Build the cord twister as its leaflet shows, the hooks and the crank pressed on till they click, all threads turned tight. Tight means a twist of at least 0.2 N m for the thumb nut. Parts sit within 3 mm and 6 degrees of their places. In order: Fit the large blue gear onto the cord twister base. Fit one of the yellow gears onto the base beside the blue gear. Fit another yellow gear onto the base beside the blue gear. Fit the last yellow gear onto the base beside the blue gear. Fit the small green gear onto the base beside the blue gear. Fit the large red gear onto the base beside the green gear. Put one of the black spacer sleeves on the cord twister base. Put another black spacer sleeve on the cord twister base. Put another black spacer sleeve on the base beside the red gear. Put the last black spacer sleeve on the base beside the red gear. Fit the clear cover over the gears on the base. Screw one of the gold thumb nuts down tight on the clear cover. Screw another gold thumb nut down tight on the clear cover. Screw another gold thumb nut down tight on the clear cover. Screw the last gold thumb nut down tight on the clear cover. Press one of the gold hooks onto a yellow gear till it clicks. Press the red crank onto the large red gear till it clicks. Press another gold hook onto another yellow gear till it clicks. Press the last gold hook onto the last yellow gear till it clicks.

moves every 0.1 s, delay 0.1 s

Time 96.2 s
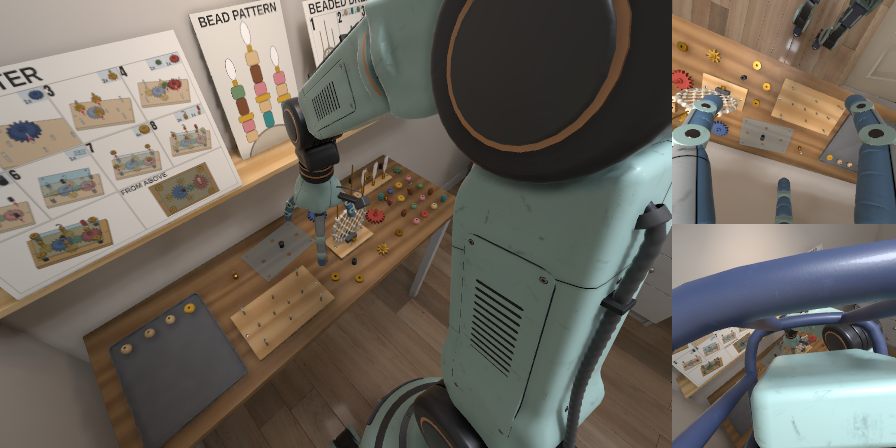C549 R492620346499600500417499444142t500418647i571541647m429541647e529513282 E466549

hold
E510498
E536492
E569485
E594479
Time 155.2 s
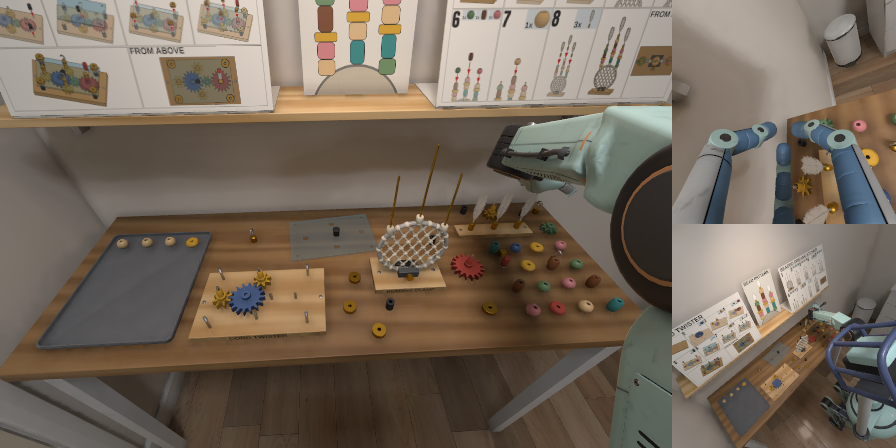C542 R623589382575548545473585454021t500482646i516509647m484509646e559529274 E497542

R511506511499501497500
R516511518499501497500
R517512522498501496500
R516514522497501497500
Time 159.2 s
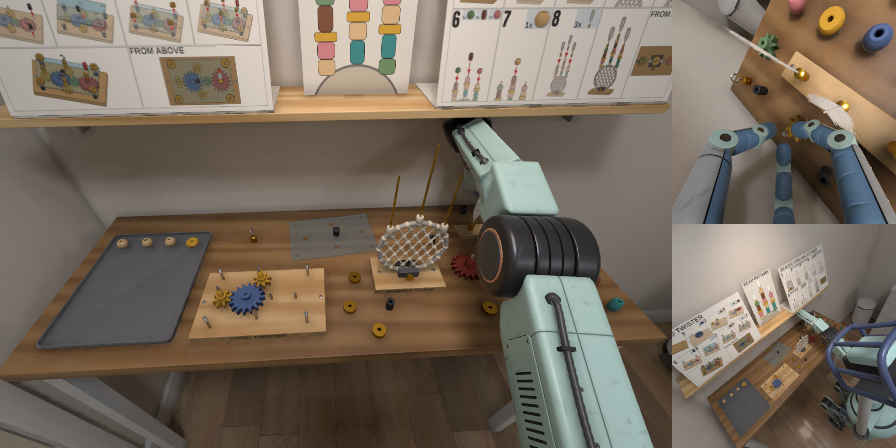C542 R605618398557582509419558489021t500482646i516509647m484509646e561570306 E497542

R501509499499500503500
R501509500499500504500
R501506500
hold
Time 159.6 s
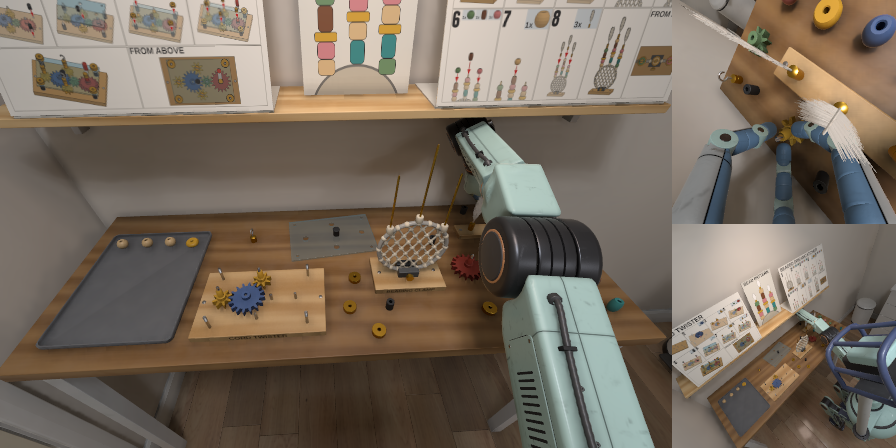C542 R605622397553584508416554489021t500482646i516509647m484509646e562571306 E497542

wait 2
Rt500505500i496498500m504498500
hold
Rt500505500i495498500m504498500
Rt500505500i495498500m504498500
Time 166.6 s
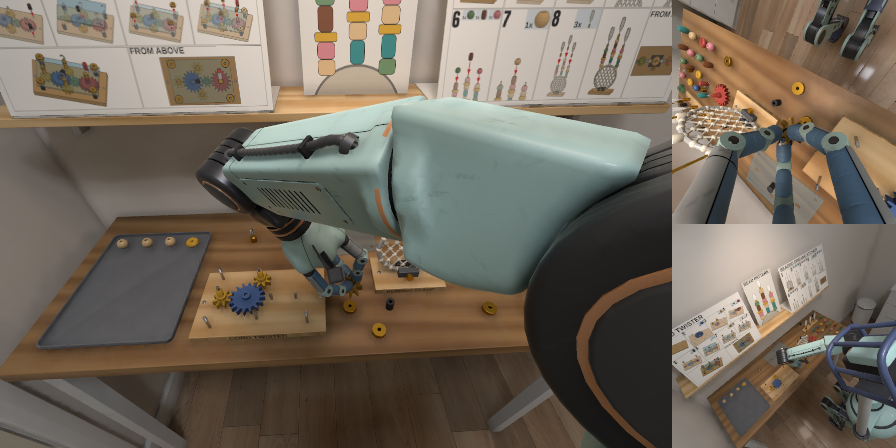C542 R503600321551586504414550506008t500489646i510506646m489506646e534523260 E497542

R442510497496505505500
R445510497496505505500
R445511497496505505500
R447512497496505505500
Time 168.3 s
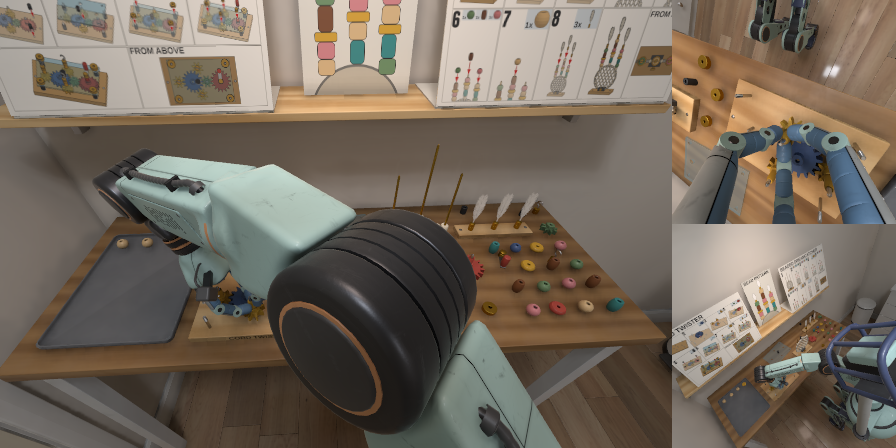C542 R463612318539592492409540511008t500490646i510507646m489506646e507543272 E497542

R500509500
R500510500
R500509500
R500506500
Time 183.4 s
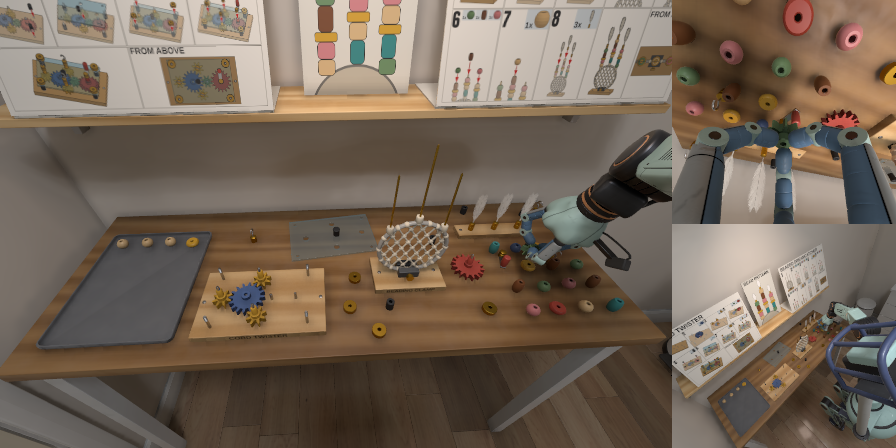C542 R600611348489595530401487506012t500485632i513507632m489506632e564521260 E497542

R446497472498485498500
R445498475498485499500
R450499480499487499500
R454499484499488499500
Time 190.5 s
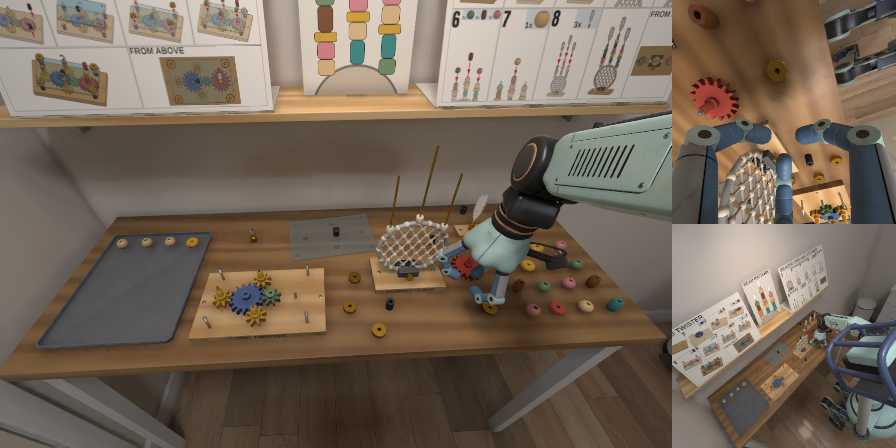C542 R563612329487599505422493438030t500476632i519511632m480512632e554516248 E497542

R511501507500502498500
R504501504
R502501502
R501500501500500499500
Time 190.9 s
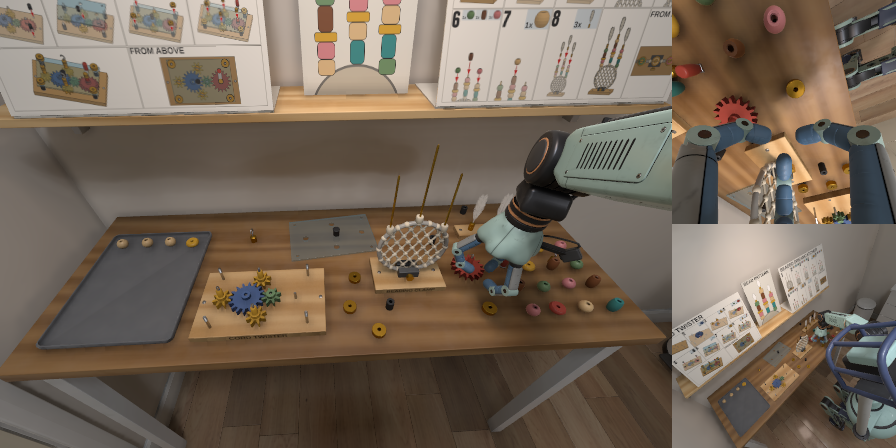C542 R570612332489599505420494440030t500476632i519511632m480512632e556517252 E497542

hold
hold
R504501504500501499500t500501500
R509501509499502499500
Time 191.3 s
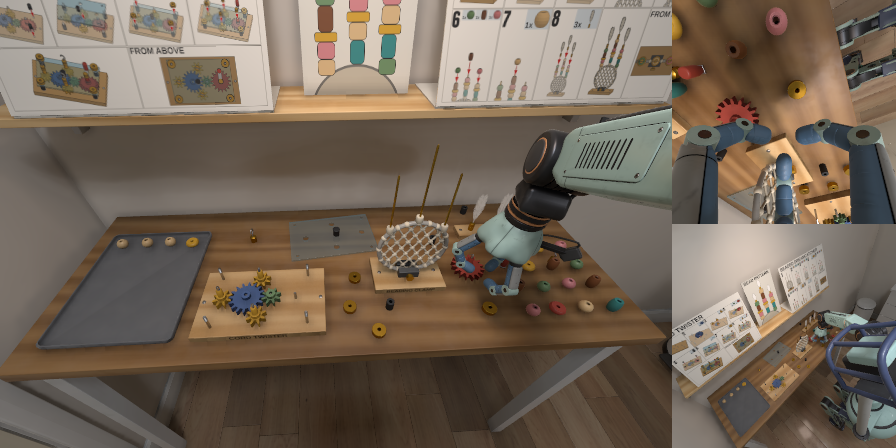C542 R570612333490599505420495440030t500476632i519511632m480512632e556517252 E497542

R513501516499503498500
R513502522498504497500
R509502527498504496500
R504502529498504496500
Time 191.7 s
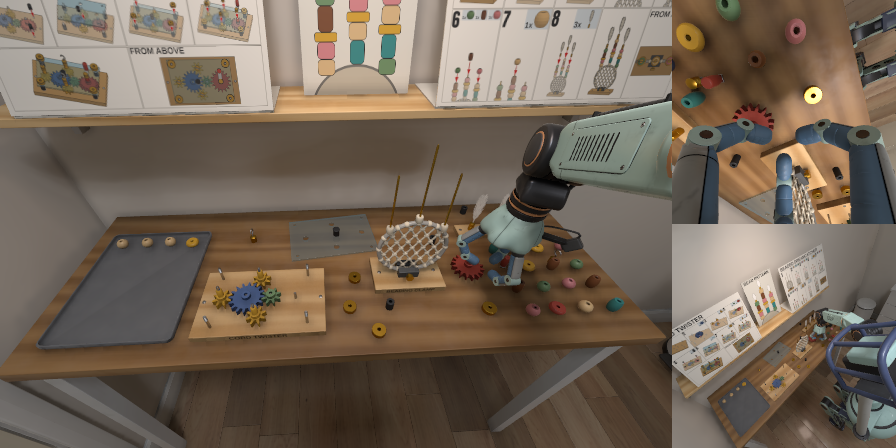C542 R575613339493600503418496443030t500477632i519511632m480512632e558520259 E497542

R501502526499503496500
R500501522499503497500
R499500514500502498500
R499500507
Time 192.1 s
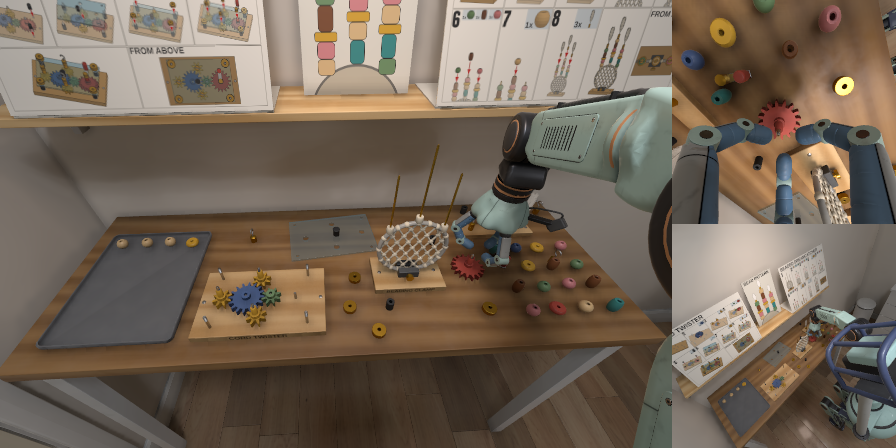C542 R576614350499600500415499448030t500477632i519511632m480512632e559526269 E497542

R499501503
R500500502500500500500
hold
hold
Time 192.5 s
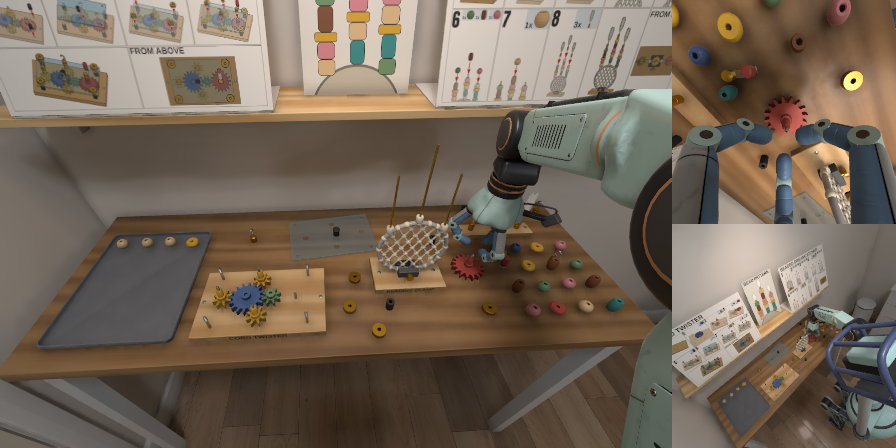C542 R576614352500600500414500448030t500477632i519511632m480512632e559527271 E497542

hold
R499507499
R498515499
R498519499
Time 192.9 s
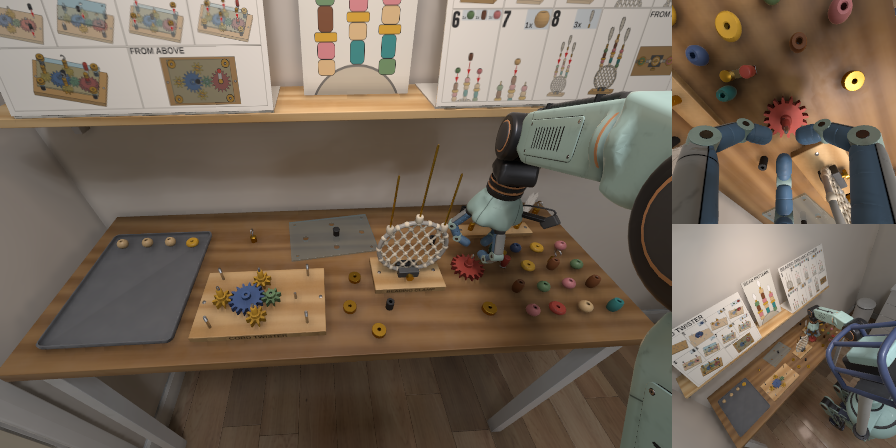C542 R575616352500600500414500448030t500477632i519511632m480512632e559527271 E497542

R498520499
R499519500
R499516500
R500510500
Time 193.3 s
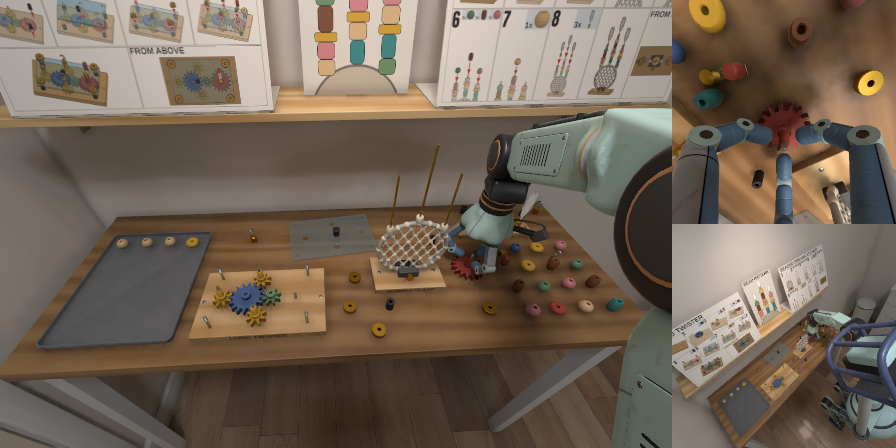C542 R575624352500600500414500448030t500477632i519511632m480512632e559528273 E497542

hold
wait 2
Rt500504500i496498500m504498500
hold
Rt500504500m504498500
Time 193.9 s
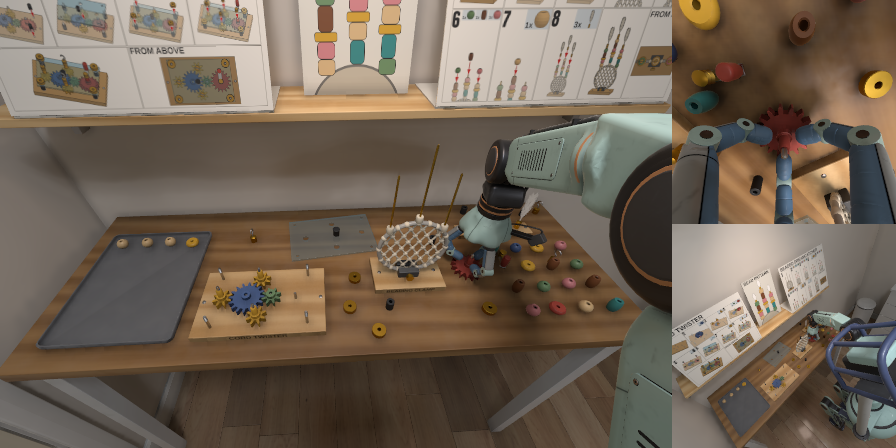C542 R575626352500600500414500448028t500478632i519511632m481511632e559529274 E497542

Rt500503500i496498500m504498500
Rt500503500i496498500m504498500
Rt500503500m504497500
Rt500503500i496498500m504497500
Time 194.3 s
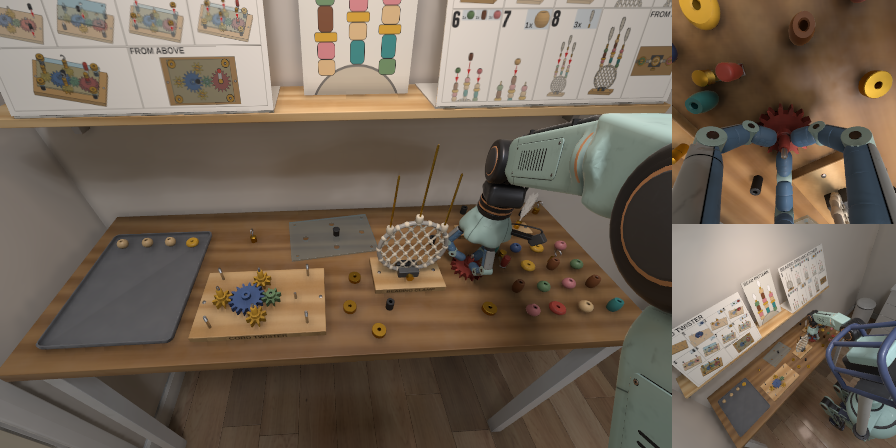C542 R575625352500600500414500448018t500483632i514508632m486509632e559529274 E497542

Rt500504500i496498500m504497500
Rt500504500i496498500m504498500
Rt500504500i500500501m502499500
Rt500500499i498498498m503499498
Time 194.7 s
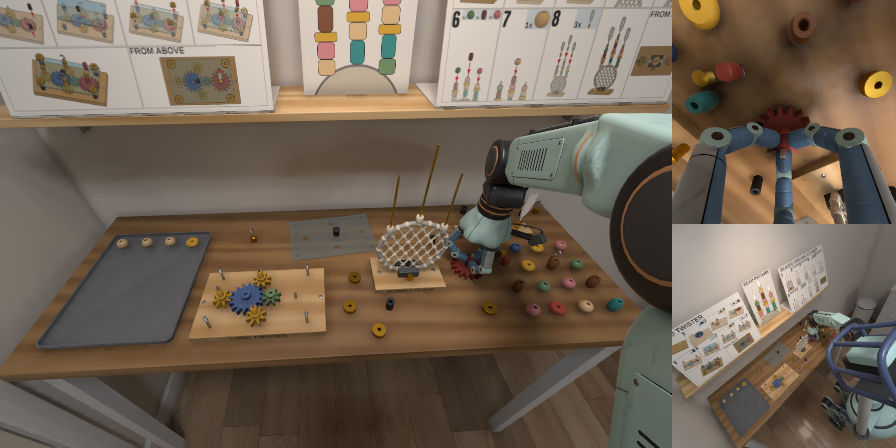C542 R575625352500600500414500448009t500487633i511506633m489506633e559529274 E497542

Rt500503497i494496495m506496495
Rt500505496i491495493m509495493
Rm508496494
R500495500i493496495m507496495
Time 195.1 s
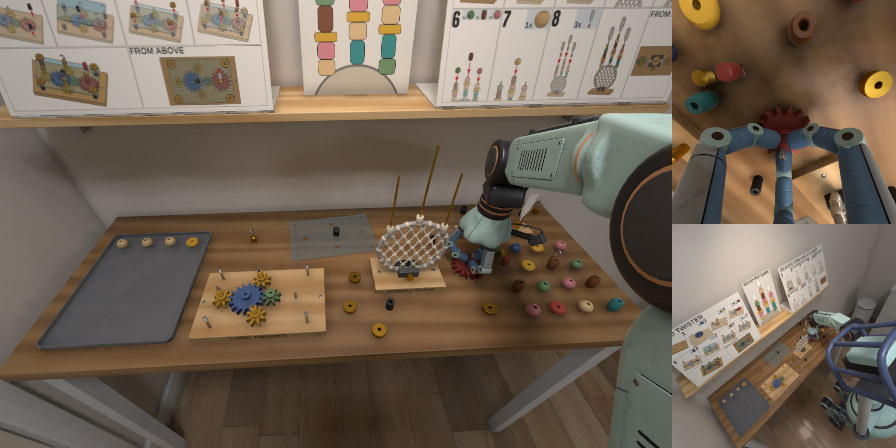C542 R575626352500600500414500448007t500487632i510506632m491505632e559529274 E497542

R500487500
R501482493500501500500
R502480481501504501500i492496495
R500481471502506502500
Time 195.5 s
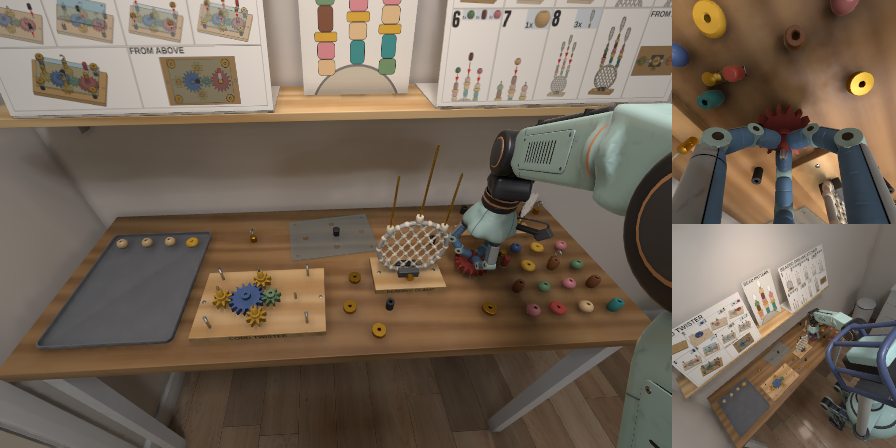C542 R575620350499600501414500450007t500487632i510506632m491505632e559527271 E497542

R496486466502506503500
R490490466501506503500t500505496i491495494m508496494
R484492469501506502500
R476493474501506501500
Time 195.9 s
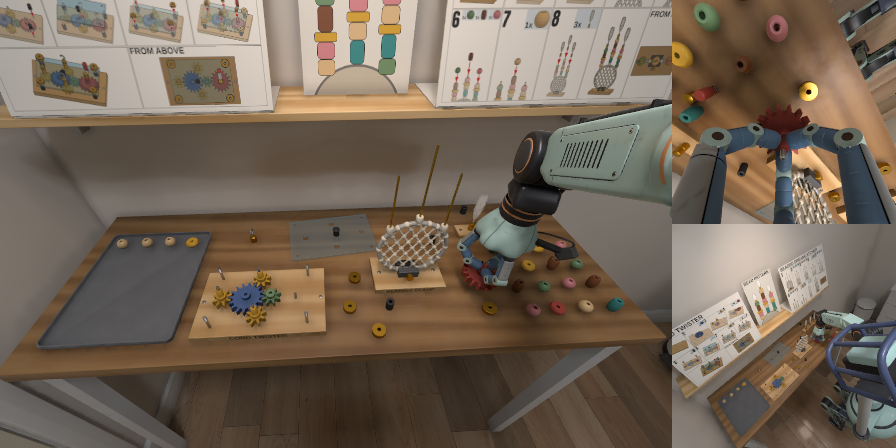C542 R572614336496600504409498458007t500487631i510505632m491505632e556519257 E497542

R468494477500507501500
R458494479500509501500
R450494484500510501500
R442494489499510501500
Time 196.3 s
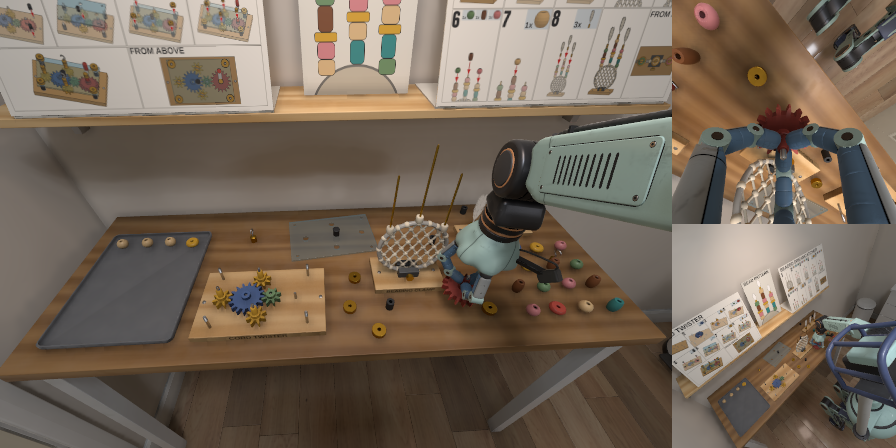C542 R554611325496600506404498471007t500487631i510505632m491505632e553514242 E497542

R440494494498511500500
R441495499498511500500
R442496502499511501500
R441497505499511501500
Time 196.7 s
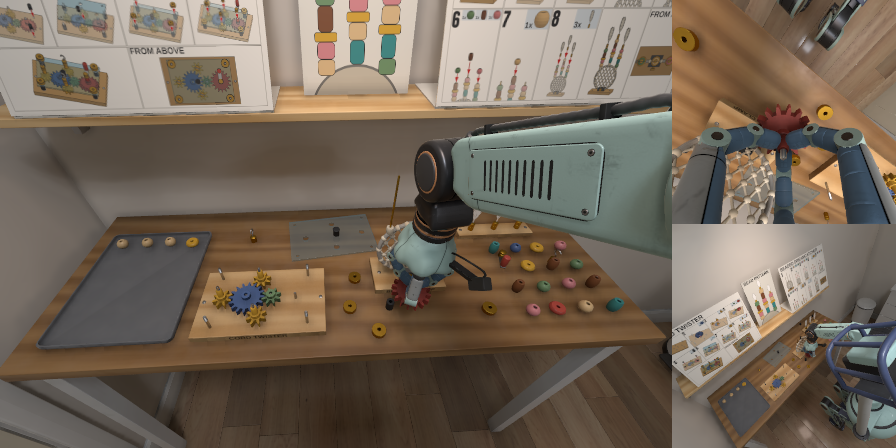C542 R532609323498600505401498485007t500487631i510505632m491505632e553514242 E497542

R439498508498512501500
R437499510498512500500
R436501510498513500500
R441504509498512500500
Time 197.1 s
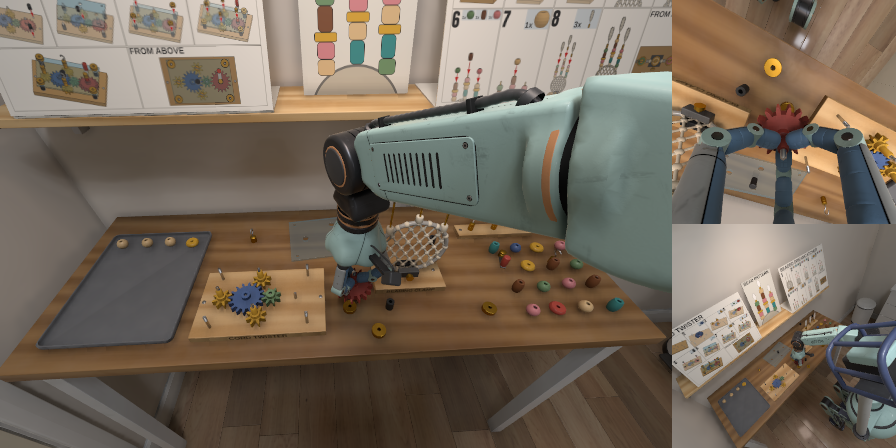C542 R505608326499600503400499503007t500487631i510505632m491505632e547517252 E497542

R446507508499511500500
R455510506499509501500
R468513504499507501500
R481512502
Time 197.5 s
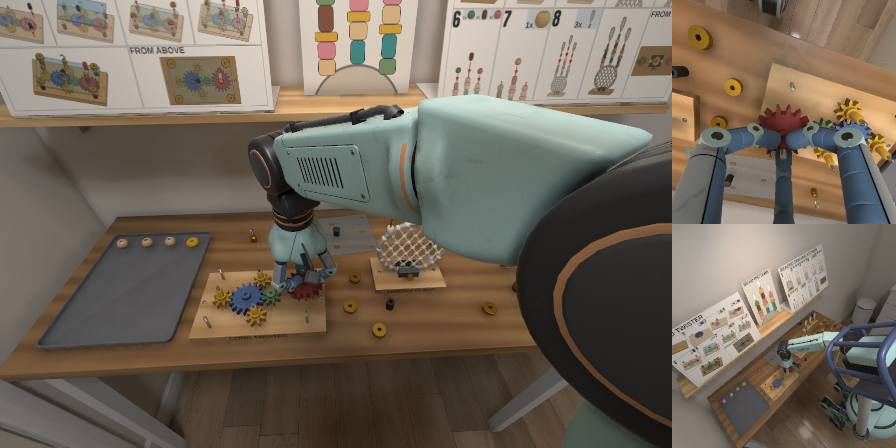C542 R484611329500600500402500519007t500487631i510505632m491505632e536524263 E497542

R491508501
R499504501
hold
R500501500
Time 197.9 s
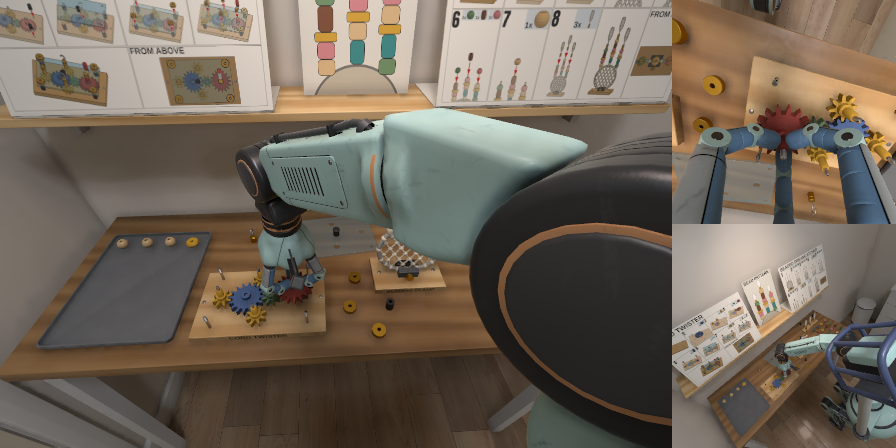C542 R481615330500600500402500521007t500487631i510505632m491505632e533526266 E497542

hold
R500500500500501500500
hold
hold
R500504499500501502500
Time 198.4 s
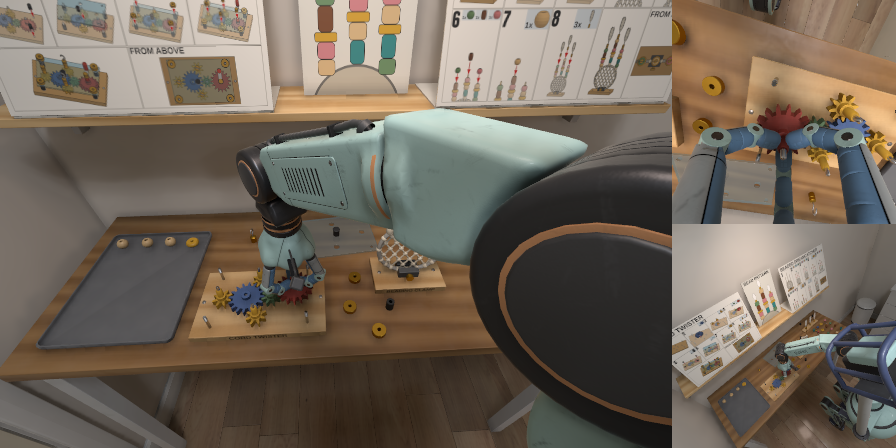C542 R481615330500600500402500522007t500487631i510505632m491505632e533526266 E497542

R499507499499501503500
R500508499
R500508500
R500509500
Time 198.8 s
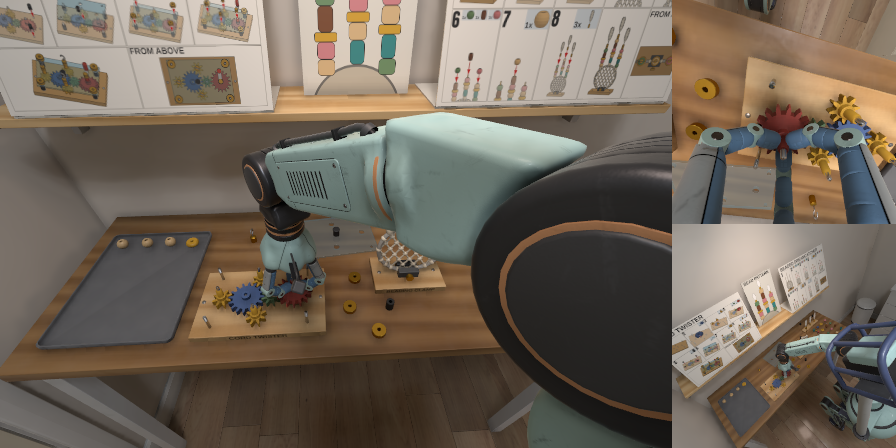C542 R480617329497600499403498522007t500487631i510505632m491505632e533526266 E497542

R500511499
R500509499
R500506499
R500503499
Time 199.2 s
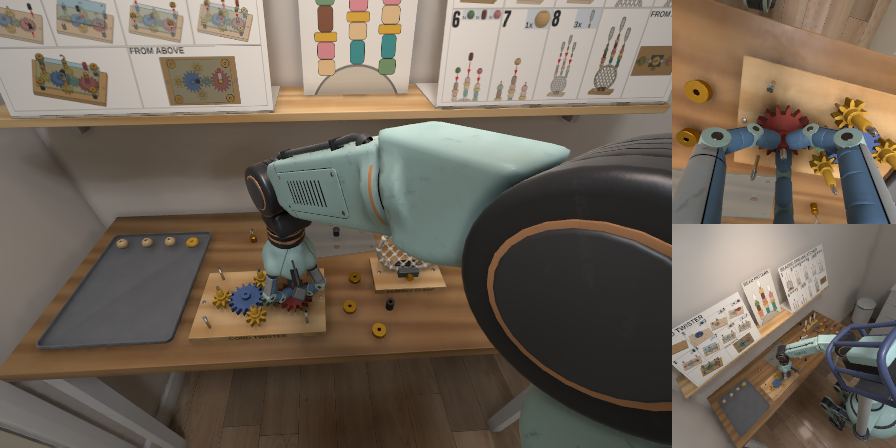C542 R480621329497600499403498522007t500487631i509505632m490505631e532527267 E497542

R500502499
hold
hold
hold
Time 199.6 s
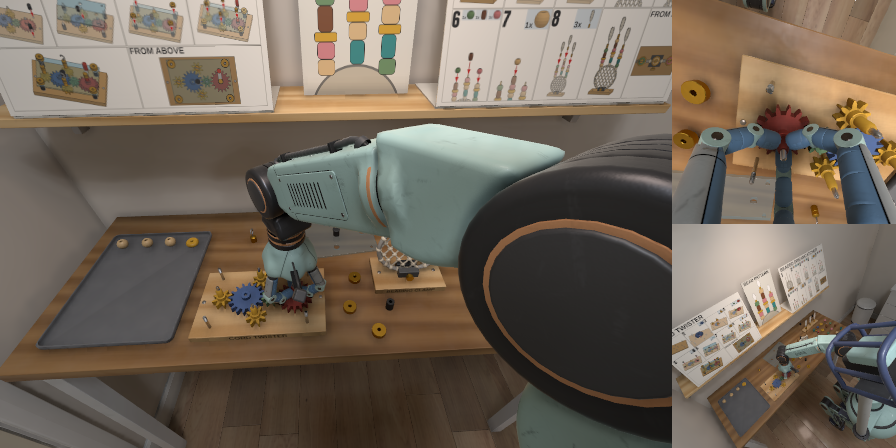C542 R480622329497600499403498522007t500487631i509506632m490505632e532527267 E497542

Rt500503499i496497497m504497498
Rt500501500i499500500m501500500
R500500499t500498500i502501500m498501500
Rt500496500i504502500m497502500
Rt500490501i510505500m492505500
Rt500491501m491506500
Rt500495501
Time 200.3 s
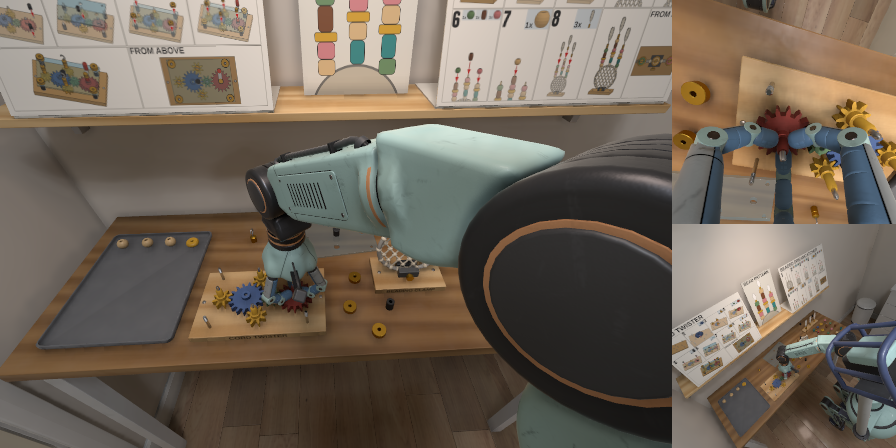C542 R480622329497600499403498522016t500483632i513508632m486507632e532527267 E497542

Rm497502500
hold
Ri500500501
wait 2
R500497500m501500501
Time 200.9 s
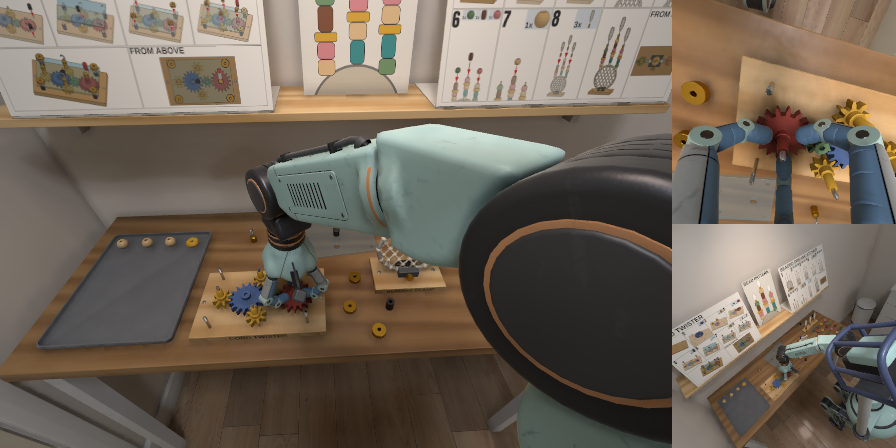C542 R480622329497600499403498522030t500478633i519511633m480512632e532527267 E497542

R500491500
R500484500
R500478500500501500500
R500473500
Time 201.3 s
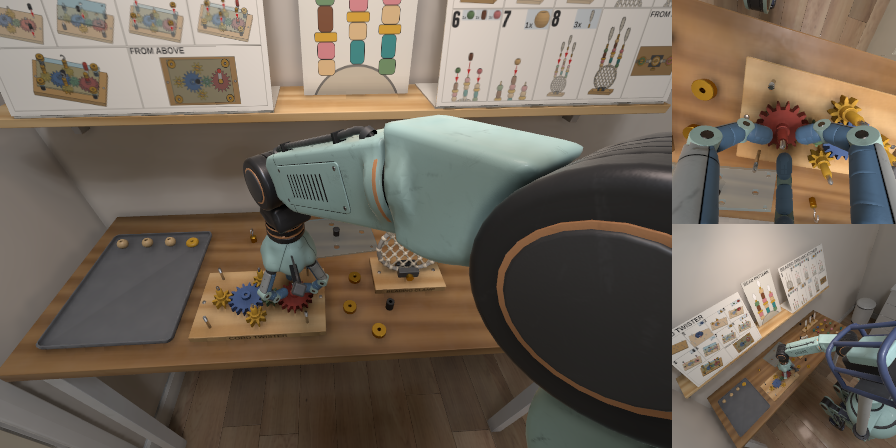C542 R480617329497600499403498523029t500478633i519511633m481512633e533526266 E497542

R500468500500500499500
R500472498
R500480496501500498500
R501488496501500498500
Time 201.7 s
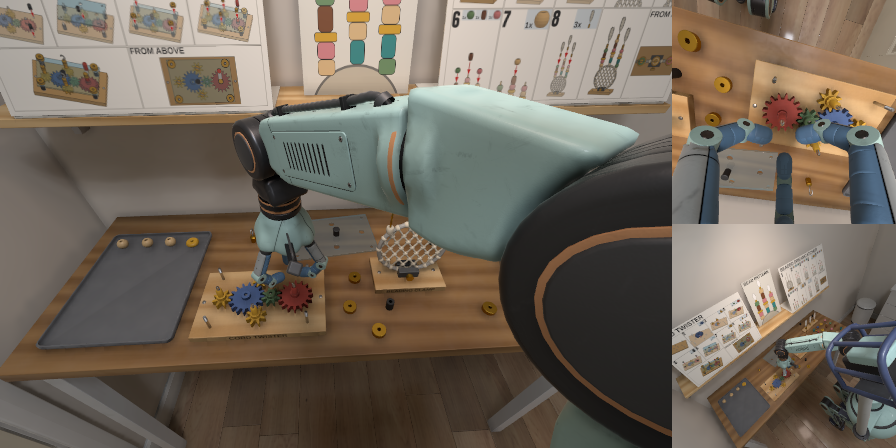C542 R480604329498600500403498523029t500478633i519511633m481512633e535524263 E497542

R500495498
hold
hold
hold
Rt500498502i502501502m498501502
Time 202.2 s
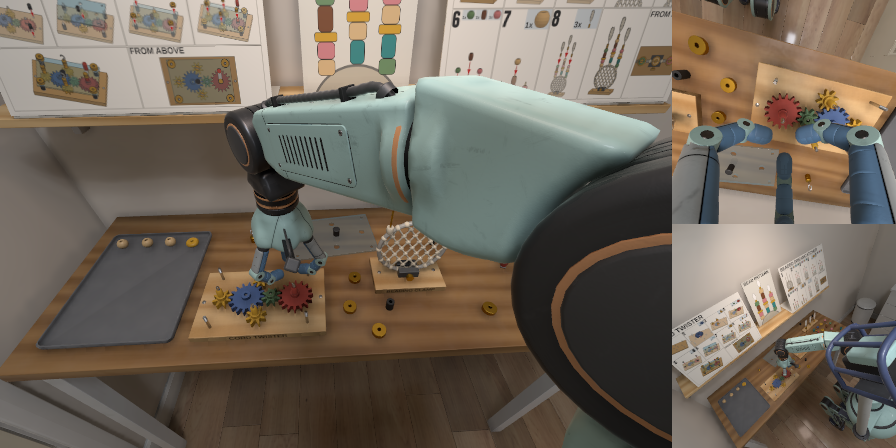C542 R481602328500600500403500523029t500478633i519511633m481512633e535524262 E497542

Rt500486510i513507510m487507510
Rt500464516i532518516m468518516
Rt500450512i544526512m456525512
Rt500460504i539523503m461522503
Rt500474497
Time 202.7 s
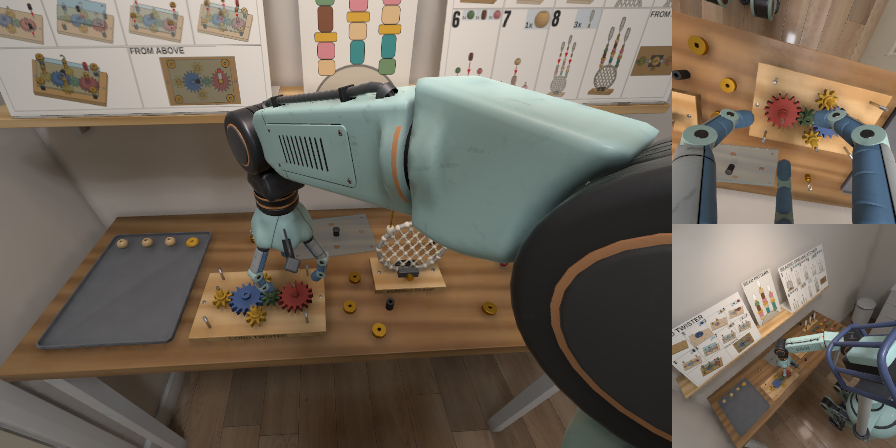C542 R481602328500600500403500523113t500435649i556532650m444532650e535524262 E497542

hold
Rt500495499
hold
hold
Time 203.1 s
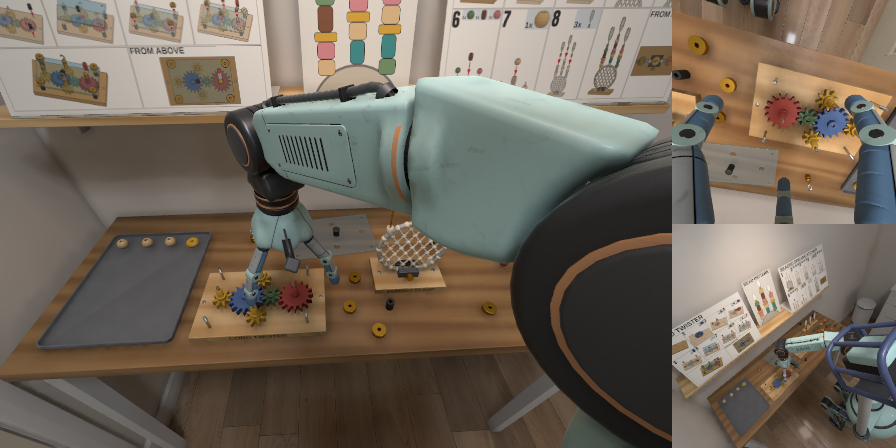C542 R481602328500600500403500523142t500418646i571541647m429541647e535524262 E497542

R504501500500498500500t500513500i490494500m510494500
R508502499500497500500
R509503499500496500500t500511500i490494500m509495500
R509503499500496500500t500506499i491495499m509495499
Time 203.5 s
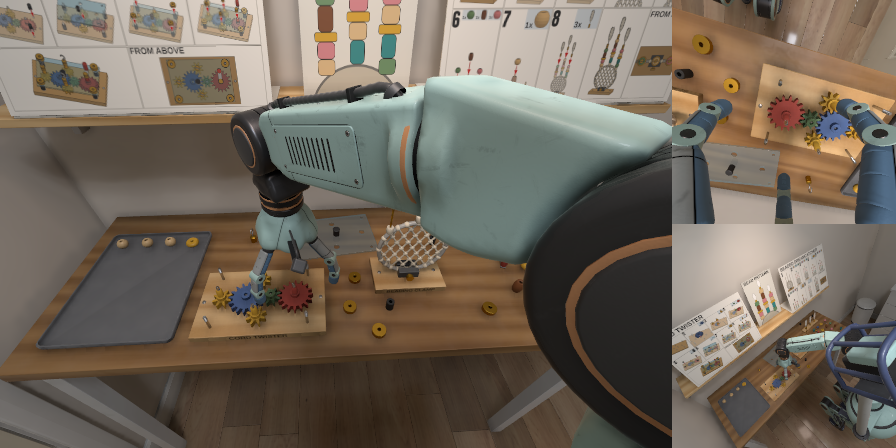C542 R483603328500600500402500520125t500430647i561536647m439535647e536523262 E497542

R509503500500496500500t500505500i491494500m509495500
R510503500500495500500t500505500i490494500m510495500
R509503499500495499500t500506500i490494500m510494500
R509503499500496499500t500507500i490494500m510494500
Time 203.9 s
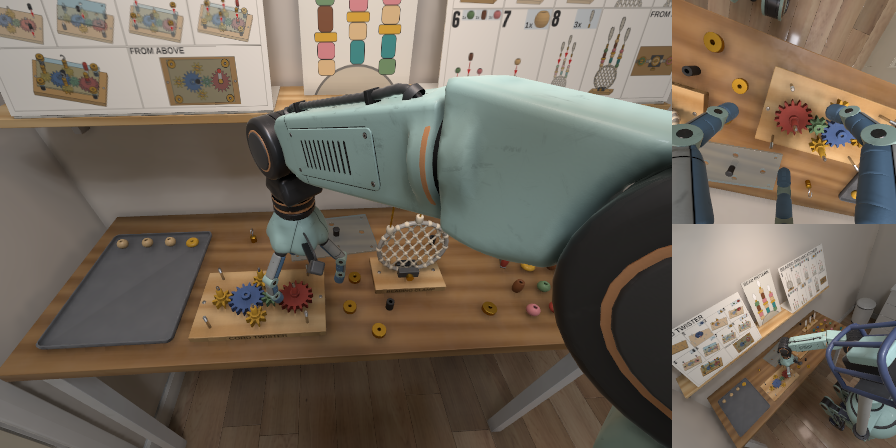C542 R487604327500600500401500513105t500436647i551529647m449530647e538522260 E497542

R509503500500496500500t500508500i490494500m510494500
R510503500500496500500t500508500i490494500m510494500
R509503499500496500500t500508500i489494500m510494500
R509502499500495500500t500508500i489494500m510494500
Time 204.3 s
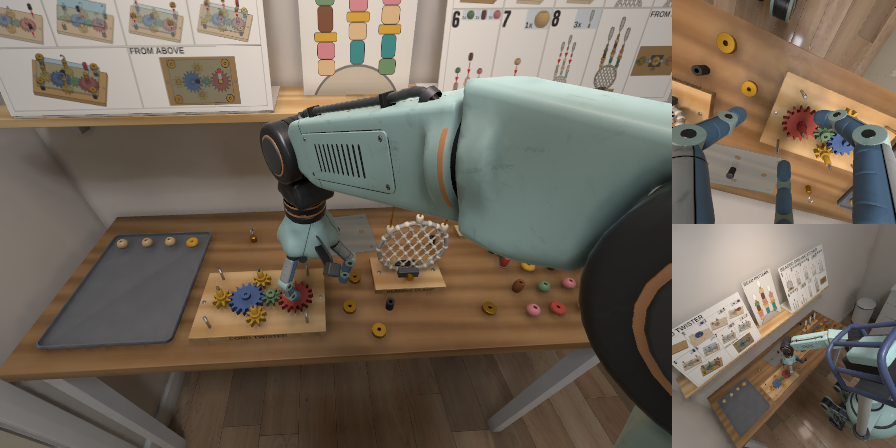C542 R491606327500600500400500507080t500446647i539522647m461523647e540521259 E497542

R509503499500495500500t500508500i489494500m511494500
R510503499500496500500t500512500i489494500m511494500
R509502500500496499500t500512500i489494500m511494500
R509503500500496499500t500512500i495497500m505497500
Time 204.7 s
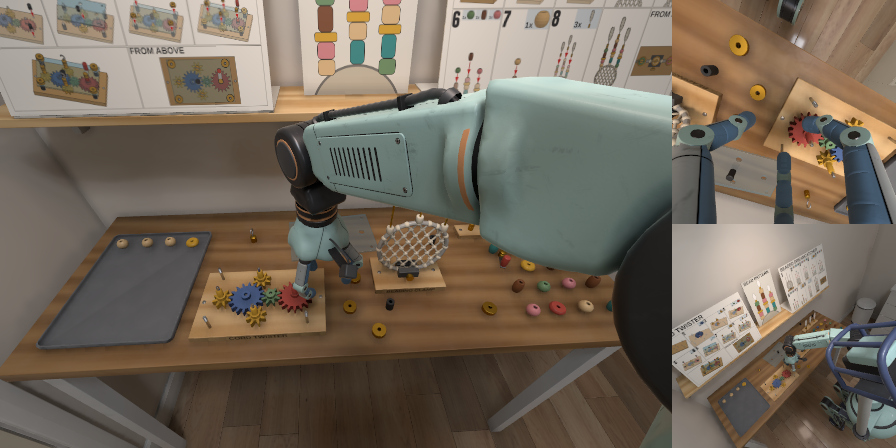C542 R495607327500600500400500499049t500460647i525514647m475515647e542520258 E497542

R509503499500496500500t500512500i495497500m505497500
R510503499500496500500t500513500m504498500
R510503499500495500500t500502499i496498499m504498499
R509503500500495500500t500504498i492495497m509495497
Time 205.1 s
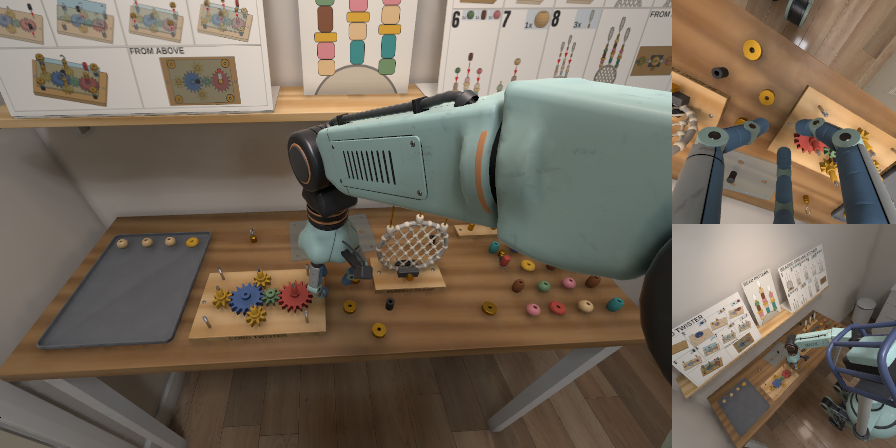C542 R499608326500600500400500493033t500473647i520512647m479512647e543520257 E497542

R509502500500496500500t500502499i497499499m503498499
R509503499500496500500t500508498i494496497m506496497
R509503499500496500500t500511497i491495495m509495495
R509503500500496499500t500501501i504502501m496502501
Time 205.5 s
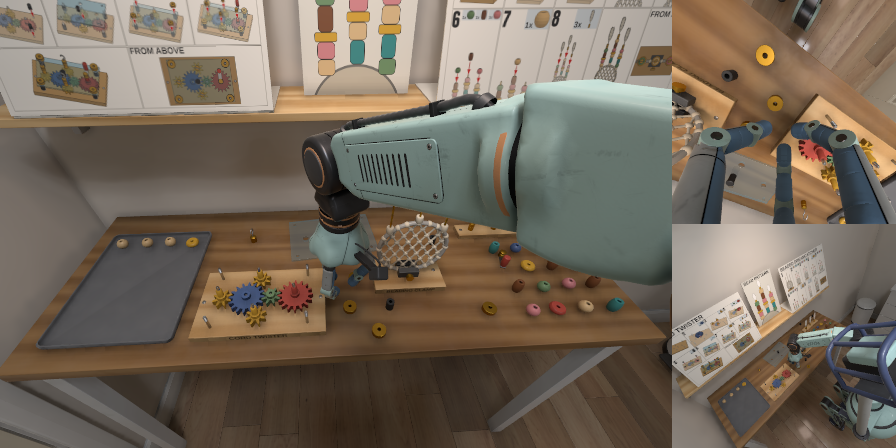C542 R503610326500600501401500486017t500480644i512507643m487507643e545519255 E497542

R509503500500495499500i503502502m497502502
R509503499500495500500t500496503i508505504m492505504
R509503499500496500500
R509503500500496500500
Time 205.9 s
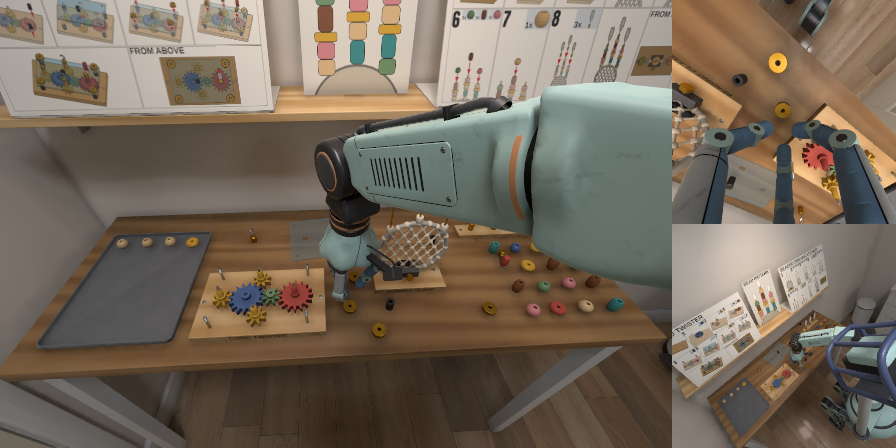C542 R507611326500600501402500479026t500478647i518510646m482510646e546518254 E497542

R509503500500496500500
R509503499500496500500
R509503500500495500500i501500500
R510503500500495499500
